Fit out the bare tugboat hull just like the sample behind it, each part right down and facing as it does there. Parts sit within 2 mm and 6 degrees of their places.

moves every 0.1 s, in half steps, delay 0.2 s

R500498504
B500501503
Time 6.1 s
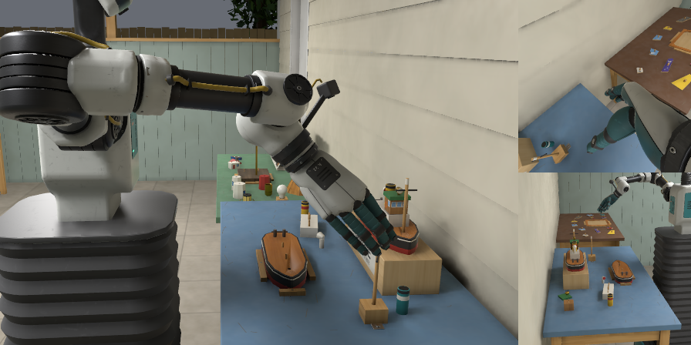C514 R540566443544575549553523418096t515488623i521606624m504606625r487607622l472604602e437510403

R502496504 B499504512
B497507523
B496511534
B495514545
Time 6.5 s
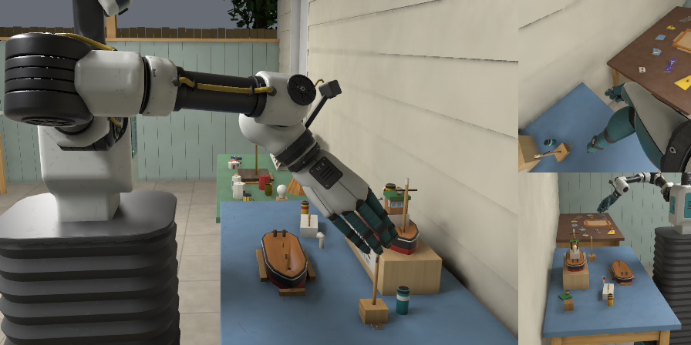C514 R541566447543575551555523420096t515488623i521606624m504606625r487607622l472604602e439510404

B494517554
B493520563
B492521568
B491523573
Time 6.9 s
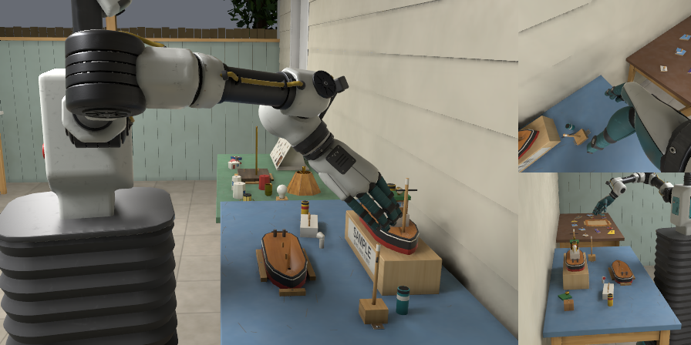C514 R548566473535575556566523429096t515488623i521606624m504606625r487607622l472604602e452509415

B491524577
B491524578
B491524578
B491524575
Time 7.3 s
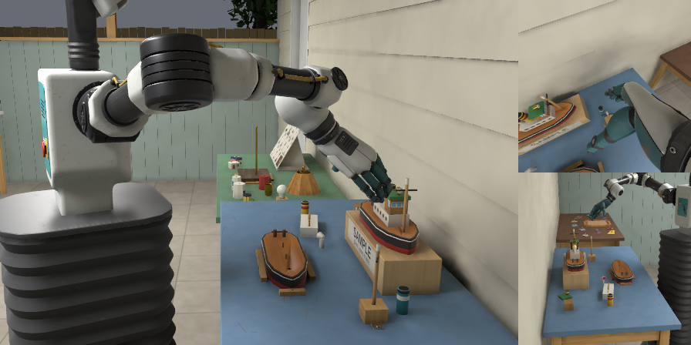C514 R552566514521575563580523445096t515488623i521606624m504606625r487607622l472604602e470510434

B491522570
B492520564
B494517557
B495515549
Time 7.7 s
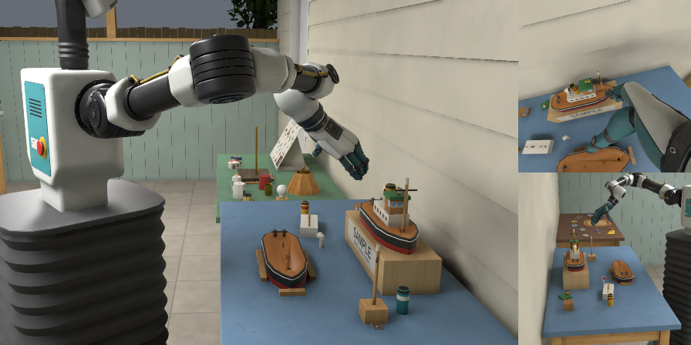C514 R547566550508575566590523462096t515488623i521606624m504606625r487607622l472604602e484510459

B496512537
B497509527
B498505516
hold
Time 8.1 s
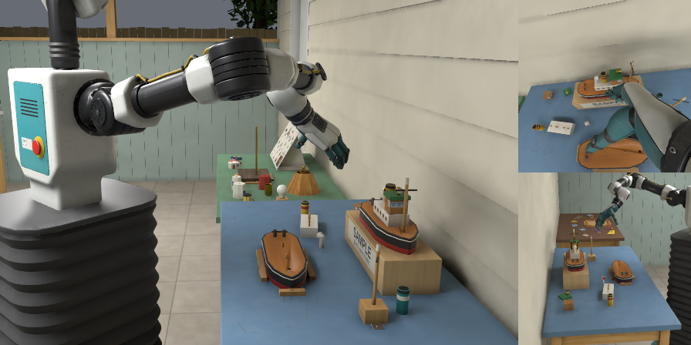C514 R539566577498575566595523477096t515488623i521606624m504606625r487607622l472604602e490510476

hold
hold
hold
hold
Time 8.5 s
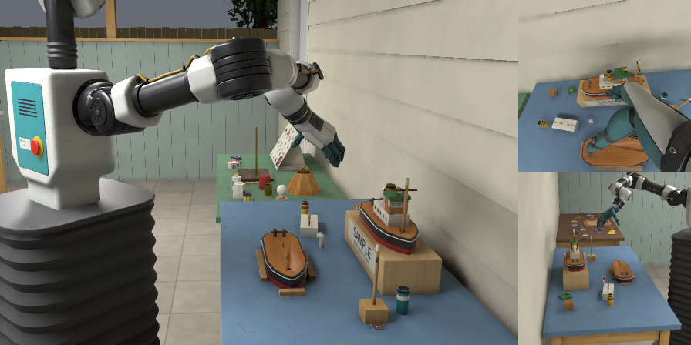C514 R537566580497575566595523479096t515488623i521606624m504606625r487607622l472604602e491510480

hold
R498488504e502502496
R498472502e500482498
R500456502e500460498
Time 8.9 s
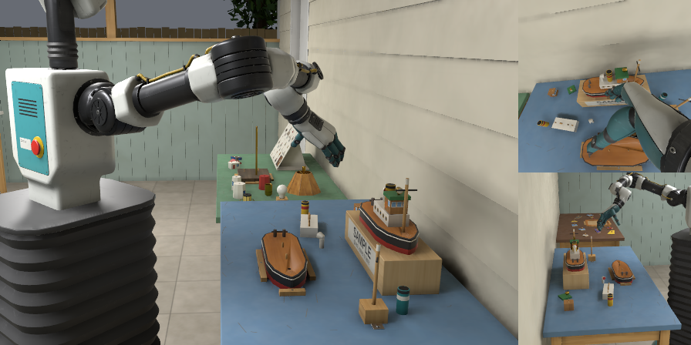C514 R537566580497575566595523479096t515488623i521606624m504606625r487607622l472604602e491510480

R498450502e500450500
R496454504e500452502
R496466504e502462502
R498482504e504484500
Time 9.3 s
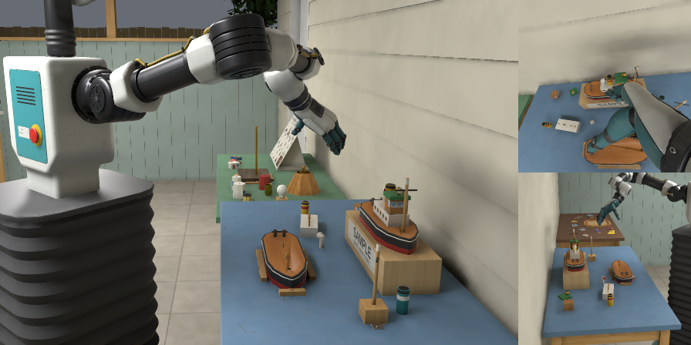C514 R537557580497575566595523479096t515488623i521606624m504606625r487607622l472604602e491501480

hold
hold
hold
hold
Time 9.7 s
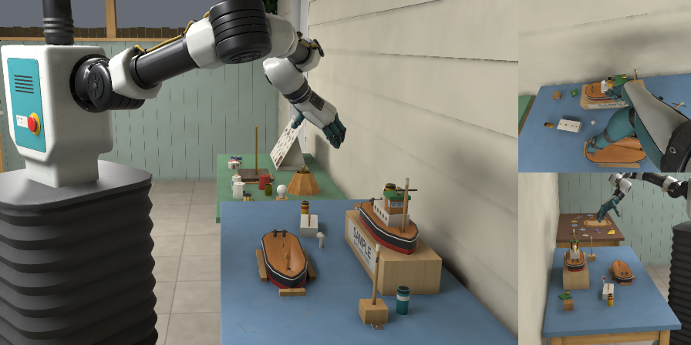C514 R537554580497575566595523479096t515488623i521606624m504606625r487607622l472604602e491494481

R498494504
hold
Ri501500500r500487501l500497502
Ri502500500m501500500r500460494l502476507
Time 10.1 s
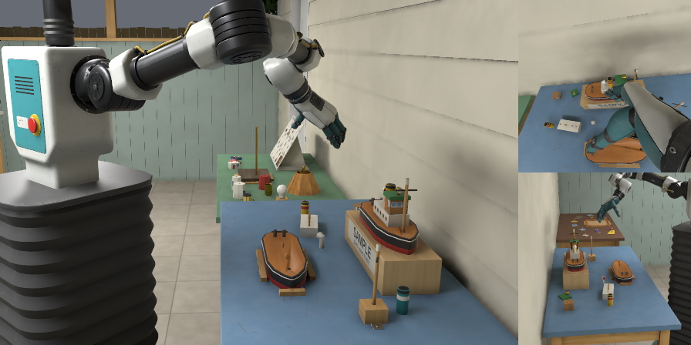C514 R537554580497575566595523479096t515488623i521606624m504606625r487607622l472604602e491494481

Rm502500500r502438468l506444494
Ri502500500m502500500r503448451l507438465
Rr502474452l505460454
Rr501495472l502489463
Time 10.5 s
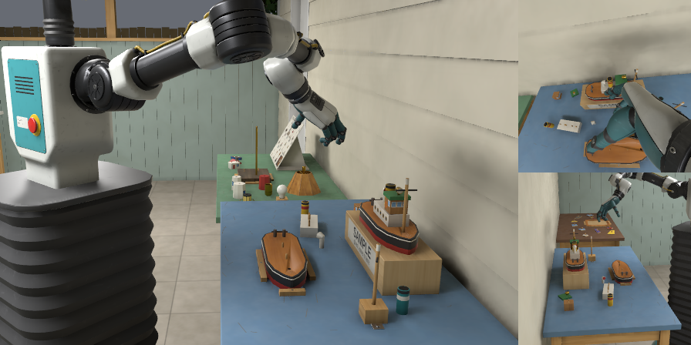C514 R537554580497575566595523479096t515488623i523605624m505606625r488554605l475563606e491494481

Rl500500487
Rr500500498l501500497
R496496504502500500500r500500499l500500498
R493498511507502505500l500501497
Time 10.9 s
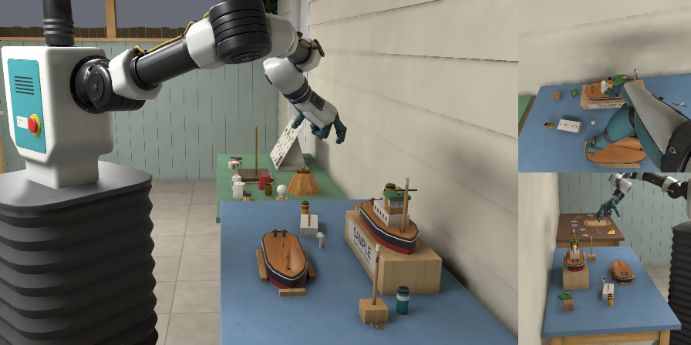C514 R537554580497575566595523479096t515488623i524605624m506606625r490540567l479539562e491494481

R486500519515502511500
R479498530524504518500
R471494539532508525500
R466490547543510532500
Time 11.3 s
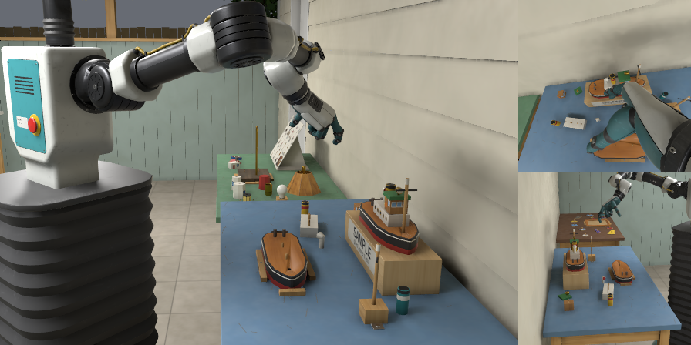C514 R535554583494569572593530480096t515488623i524605624m506606625r490540566l478539560e491496480

R463484553552512540500
R463474555561516549500
R467464555565518559500
R474452552572522566500
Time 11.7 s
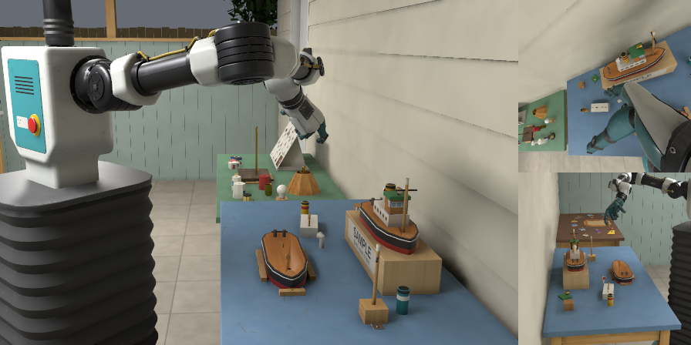C514 R529552591486545588583554485096t515488623i524605624m506606625r490540566l478539560e492504479

R486444541575526572500
R499438530579528579500e497612494
R514438519582528585500e490608499
R534446501582530591500e484604499
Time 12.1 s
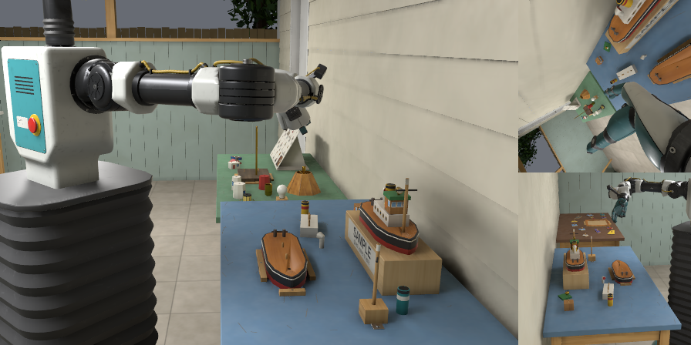C514 R524541601494491599547588511096t515488623i524605624m506606625r490540566l478539560e493520476

R549458486585532599500
R562474471585534603500
R571500460585534605500
R572530452582532605500
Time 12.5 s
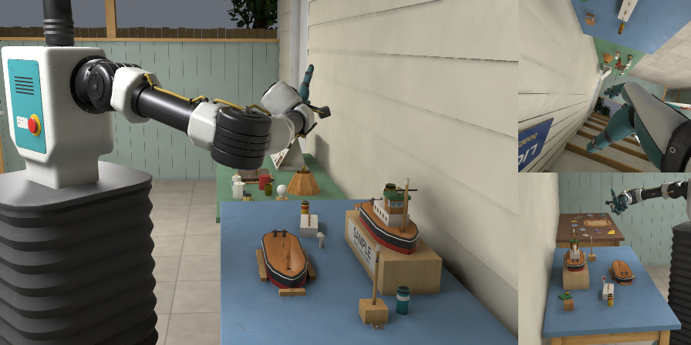C514 R534527599545445571488574566096t515488623i524605624m506606625r490540566l478539560e491540476

R572556448582534607500
R562582448578534606500
R548604454573532602500
R531620461569532600500
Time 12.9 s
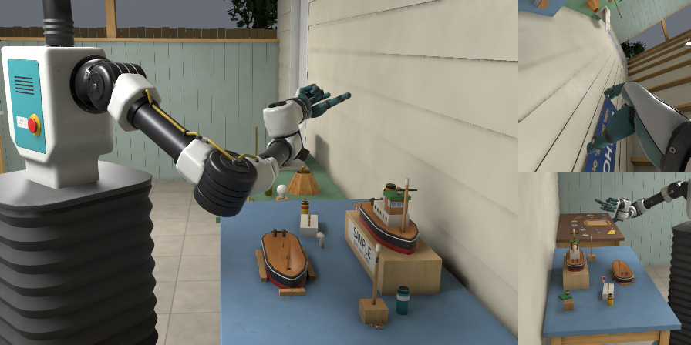C514 R552536586593474527474507596096t515488623i524605624m506606625r490540566l478539560e484561480

R513628471565532595500
R496632482558530591500
R481628492552528584500
R468620501545526578500
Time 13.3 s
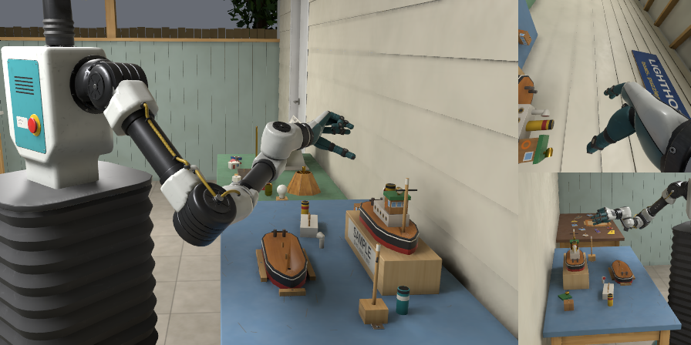C514 R558564578592537508512453587096t515488623i524605624m506606625r490540566l478539560e473579487

R461604509540522571500
R459584516536518563500
R463566517529514554500
R467546517524512542500
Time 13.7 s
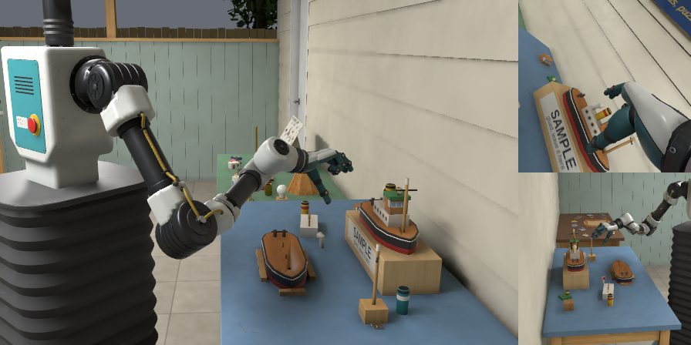C514 R550591578560579514555447564096t515488623i524605624m506606625r490540566l478539560e463590495

R473534514517508531500
R481520512510506519500
R491508507505502510500
hold
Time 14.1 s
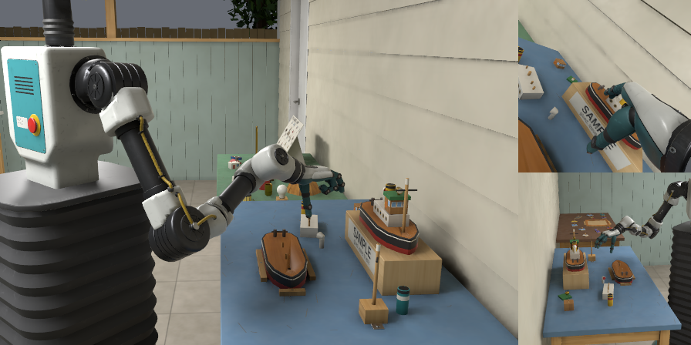C514 R543601582537590523573456552096t515488623i524605624m506606625r490540566l478539560e459593498

hold
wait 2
R496496502
R496494504
hold
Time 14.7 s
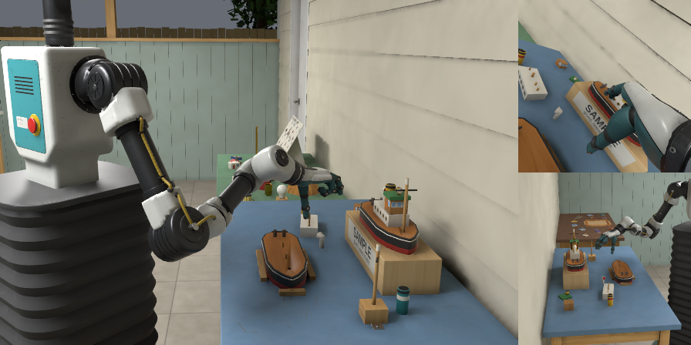C514 R542602582535591524575458551096t515488623i524605624m506606625r490540566l478539560e459594499

R498496502
hold
hold
R500506528501510508500t500502501i500499501m500498500
R501514556503518514500t500504501i500496501m500496500
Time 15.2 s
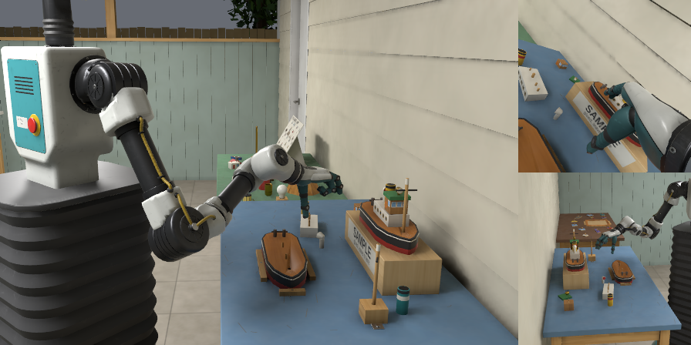C514 R542602582535591524575458551096t515488623i524605624m506606625r490540566l478539560e459594499

R499520584504524520500t500509502i500493502r500500499l501500499
R498524597504528522500t500505501i500496500m500496500r500500501l501500500
R499526600504530524500t500509502m500497501r500500499
R501526598504530524500t500517502i500498500m500492500r500500497l500500498
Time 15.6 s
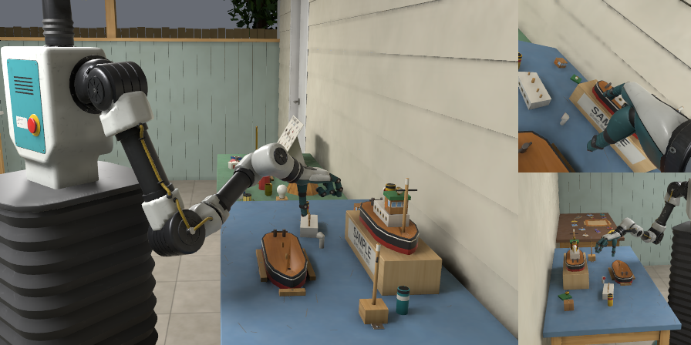C514 R542605592529593522583464542094t515492624i524599626m506603625r490540566l478539560e454600520

R501526598506530522500t500501499i500504498m500495500r500500501l500500501
R499526598510530521500t500498499i500499498r500500501l500500501
R499528598512528521500t500492499i500503498l500500501
R499526598512528519500t500506501i500503499m500494500r500500499l500500499
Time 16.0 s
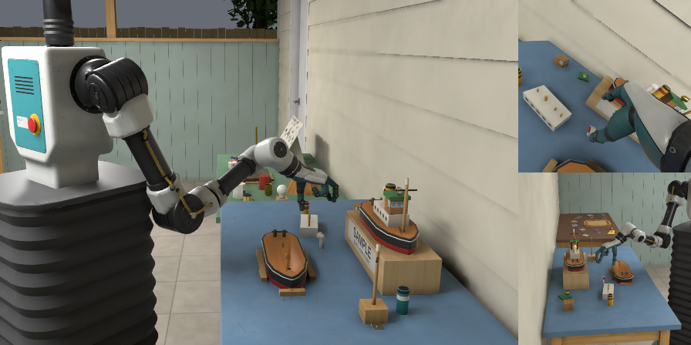C514 R541611613517596520595479521074t515506626i523592628m506596625r490540564l479539558e451597550

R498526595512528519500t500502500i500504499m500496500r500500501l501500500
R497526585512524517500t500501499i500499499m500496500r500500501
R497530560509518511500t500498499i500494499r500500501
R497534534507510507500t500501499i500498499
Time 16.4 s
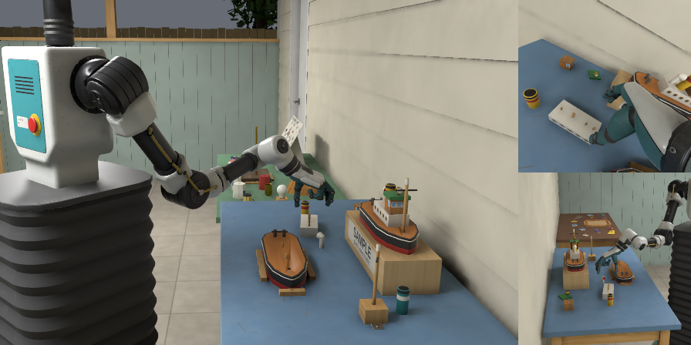C514 R541617632508597525600491502078t515502626i523597626m506593625r490540565l478539559e454586569

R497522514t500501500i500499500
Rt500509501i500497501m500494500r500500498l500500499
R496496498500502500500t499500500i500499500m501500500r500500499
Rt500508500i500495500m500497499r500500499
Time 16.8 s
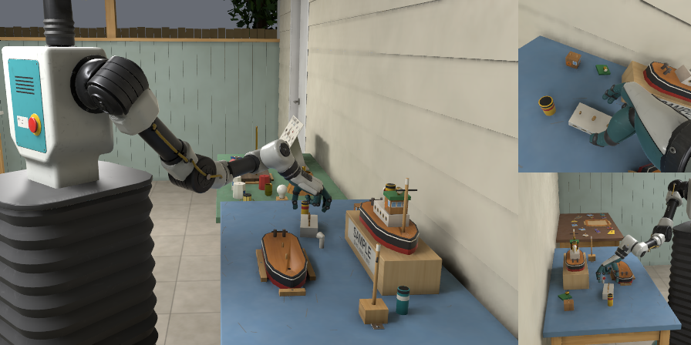C514 R541625644502596529600500490075t515502625i523593625m506591625r490540566l479539560e457580575

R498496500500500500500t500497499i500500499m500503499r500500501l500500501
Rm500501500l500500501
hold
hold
